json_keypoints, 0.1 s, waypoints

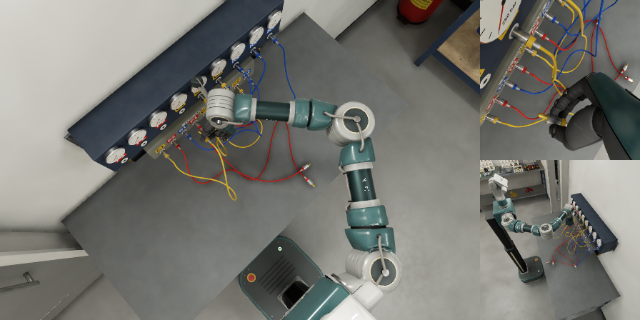R 618 -133 331, 12 65 -75, -5 -75 -66, 10, tips 13 32 124, 22 55 125, 6 58 125, -10 43 56, -22 42 51. Base. Camera 324 2 1322, 16 -15 -97, -69 -72 0
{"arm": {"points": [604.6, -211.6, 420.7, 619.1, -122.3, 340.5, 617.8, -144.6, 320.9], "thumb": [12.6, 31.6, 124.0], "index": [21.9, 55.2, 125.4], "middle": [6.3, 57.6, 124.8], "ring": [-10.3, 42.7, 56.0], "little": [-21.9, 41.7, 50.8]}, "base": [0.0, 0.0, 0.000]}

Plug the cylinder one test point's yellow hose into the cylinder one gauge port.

{"arm": {"points": [604.3, -211.3, 421.5, 618.7, -126.0, 337.8, 617.8, -141.0, 324.6], "thumb": [17.1, 59.5, 113.1], "index": [20.4, 40.0, 118.9], "middle": [5.4, 45.4, 118.9], "ring": [-10.6, 42.2, 55.8], "little": [-21.4, 41.3, 51.2]}, "base": [-0.1, -0.1, 0.000]}
